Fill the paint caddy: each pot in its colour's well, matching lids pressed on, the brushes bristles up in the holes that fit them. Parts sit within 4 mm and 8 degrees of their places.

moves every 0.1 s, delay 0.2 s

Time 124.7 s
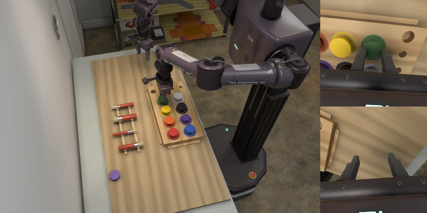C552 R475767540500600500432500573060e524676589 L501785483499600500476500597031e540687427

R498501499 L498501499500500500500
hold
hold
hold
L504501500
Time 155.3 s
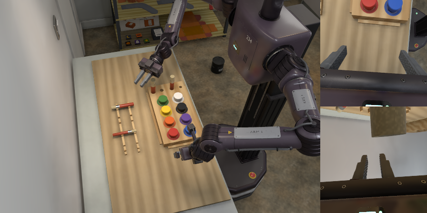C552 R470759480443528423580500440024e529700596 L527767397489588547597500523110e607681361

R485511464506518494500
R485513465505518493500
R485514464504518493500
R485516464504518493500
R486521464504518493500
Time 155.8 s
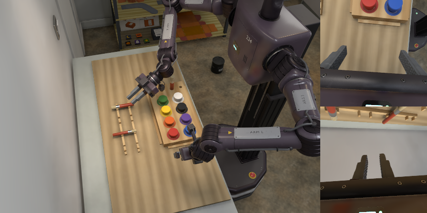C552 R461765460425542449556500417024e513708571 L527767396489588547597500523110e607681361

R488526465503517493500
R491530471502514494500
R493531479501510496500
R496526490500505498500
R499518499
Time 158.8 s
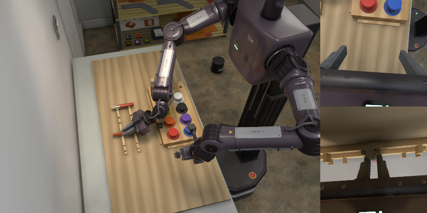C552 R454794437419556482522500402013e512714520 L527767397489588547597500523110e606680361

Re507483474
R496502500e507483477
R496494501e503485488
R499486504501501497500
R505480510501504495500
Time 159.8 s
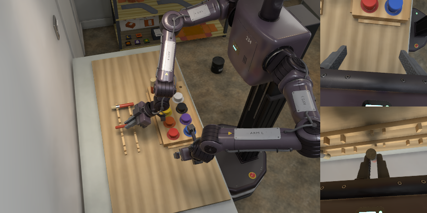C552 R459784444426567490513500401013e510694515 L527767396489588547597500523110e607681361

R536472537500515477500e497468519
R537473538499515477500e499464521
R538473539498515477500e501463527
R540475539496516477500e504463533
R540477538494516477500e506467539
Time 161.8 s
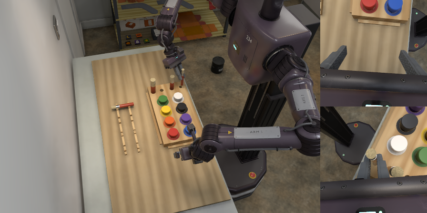C552 R525775507539583459427501431013e530688597 L527767397489588547597500523110e607681361

hold
hold
R499500501
R498501502
R498501503
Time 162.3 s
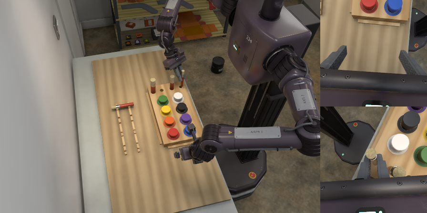C552 R525776507539583459427500432013e529688597 L527767397489588547597500523110e607681361

R498501504
R499504503
R500507501
R501508500
R501508500
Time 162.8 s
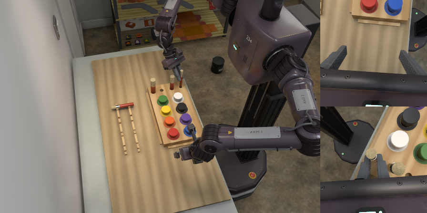C552 R524777508539583459427501431013e529688597 L527767397489588547597500523110e607681361

R501510500
R500511501
R500509501
R501506501500500500510
R501502500500500500508
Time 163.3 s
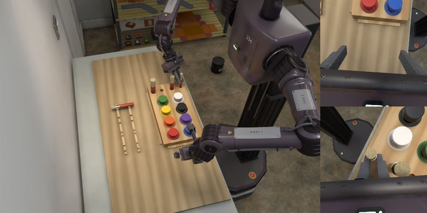C552 R524783508539583460427501431013e528690596 L527767397489588547597500523110e607681361

hold
hold
hold
hold
R500499501
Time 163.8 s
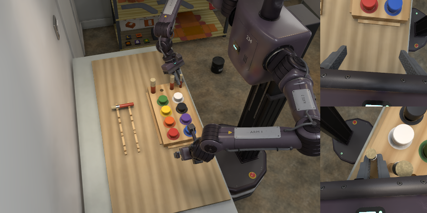C552 R524784508539583460427501431020e527690595 L527767397489588547597500523110e607681361

R498492505
R494483509
R488473514e508489509
R484465517500499501500e510488507
R479459519501496503500e507487505
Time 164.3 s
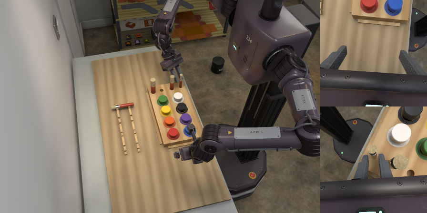C552 R522780510539583459427501431021e529689597 L527767397489588547597500523110e607681361

R476458519503493504515e499485498
R474465515504489507500e491482490
R474475509504486509500
R477484504504485510500
R480490500504484511500
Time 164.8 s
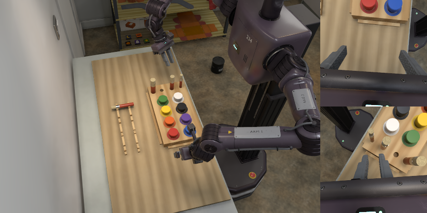C552 R509760520536588468437497423029e532682599 L527767397489588547597500523110e607680361

R483495497504484512500
R483499495503485512500
R484502494502485512500
R484504493501485512500
R485505491500486512500
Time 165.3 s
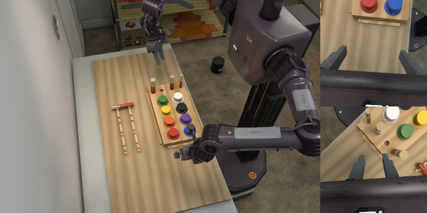C552 R497756518524596482463492407036e525675590 L527767397489588547597500523110e607681361

R485506490499486512500
R485507489498485512500
R484508487498485512500e494497491
R483509486497486512500e494498491
R482509485496486512500
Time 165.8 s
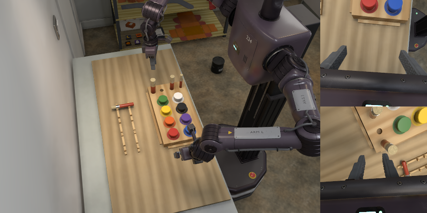C552 R488760512506599486493486401036e521673585 L527767397489588547597500523110e607681361

R483508485496487510500
R483506486496489509500
R484503490497493506500
R487500494498496504500
R493498497
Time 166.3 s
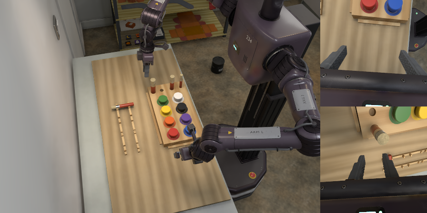C552 R478764504492597479520481404036e518674582 L527767397489588547597500523110e607680361

hold
hold
hold
hold
R495503496
R487507490500500499500
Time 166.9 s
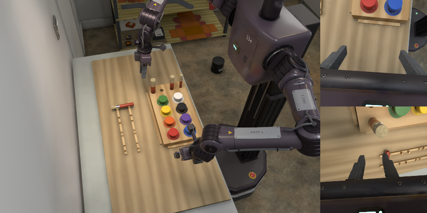C552 R475764503490597478522480404036e518674580 L527767397489588547597500523110e607680361

R479512482500499497500
R473516477500499497493
R470519474501499496500
R468521472501499495500e482510443
R468523473501499495500
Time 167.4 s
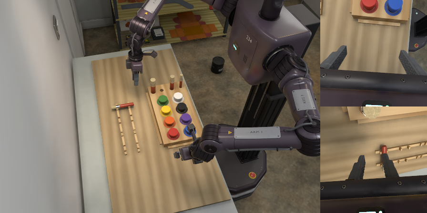C552 R465770494495597478522480405036e511676569 L527767397489588547597500523110e607680361

R471522476501499495500
R478520481500499496500
R486517487500500498500
R493514493
R499511497500500500500
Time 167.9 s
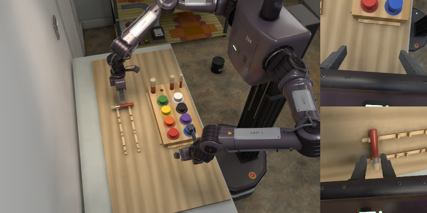C552 R449783480505598480522479405029e505685539 L527767396489588547597500523110e607681361

R501506501
R501502502
hold
hold
hold
hold
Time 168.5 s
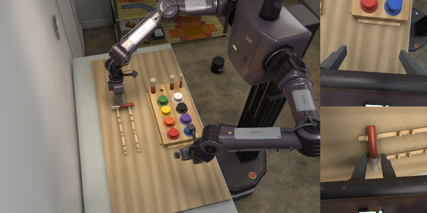C552 R448787479505598480522480405029e506690532 L527767396489588547597500523110e607681361

R502499503
hold
hold
R502499502
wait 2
R502506500
R503513498
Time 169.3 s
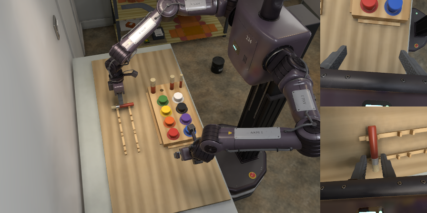C552 R448787479505598480522480405029e506690532 L527767396489588547597500523110e607681361

R503517497
R502516497
R502512499
R502507500500500501471
hold
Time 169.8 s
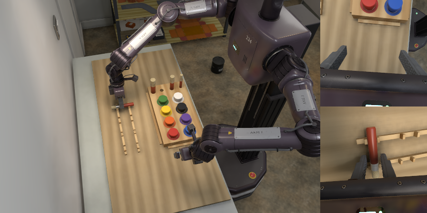C552 R449794477505598480522480405029e506694529 L527767396489588547597500523110e607681361

hold
hold
hold
hold
hold
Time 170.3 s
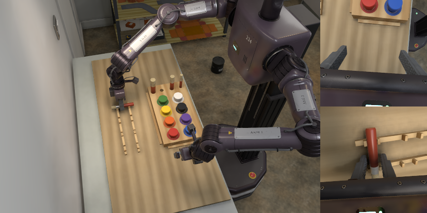C552 R449796477505598480522480405028e506696528 L527767396489588547597500523110e607681361

hold
R502498502
R502491502
R502484503
R505479505499497504500
R510477508499494508500
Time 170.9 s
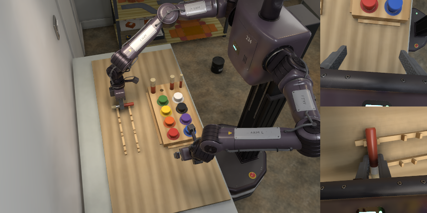C552 R449794477505598480522480405016e506695529 L527767396489588547597500523110e607681361

R515473510497491513500e499482550
R517470511496489516500
R519467512494487519500
R523466512492485521500
R525467511490484521500
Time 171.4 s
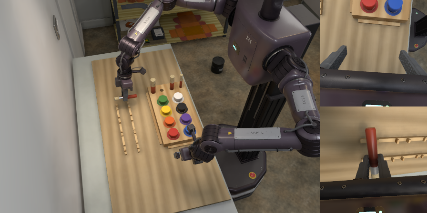C552 R454781481489597477538482409016e506684551 L527767397489588547597500523110e607681361

R525469511489484519500
R526471511488483518500
R526472510486483518500
R526473510484483517500
R527476511483483516500
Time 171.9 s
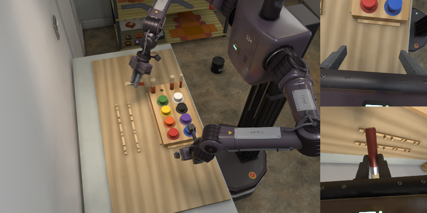C552 R466763487465581453568488428016e519680585 L527767397489588547597500523110e607681361

R528479510482483515500
R527481510481483514500
R527486511481483512500
R528491511480482511500
R528498511480482509500
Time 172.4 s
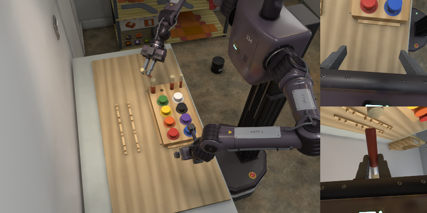C552 R481751492465549420590493456016e544690608 L527767397489588547597500523110e607680361

R528506511480483507500
R525520511482485506500e482509491
R521533510485487504500e471518483
R515539506489491502500e469524481
R510539503494495501500e473526479
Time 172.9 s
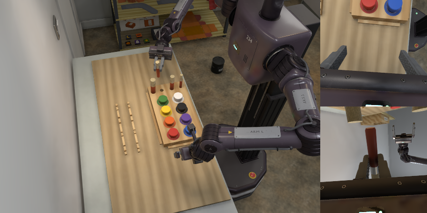C552 R494750497486514402599498485016e548694610 L527767397489588547597500523110e607681361

R505532501e481521483
R503521500
R502511500
R501503500
hold
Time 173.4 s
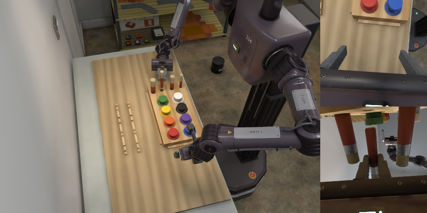C552 R499770500497501400600499497016e537705601 L527767397489588547597500523110e607680361

hold
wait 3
R500500499
hold
hold
hold
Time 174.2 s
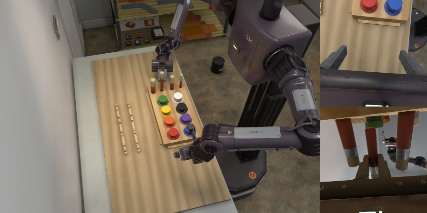C552 R499771500497501400600499497016e536706601 L527767397489588547597500523110e607680361

R501504500
R501508500
R501509500
R501510500
R501512500
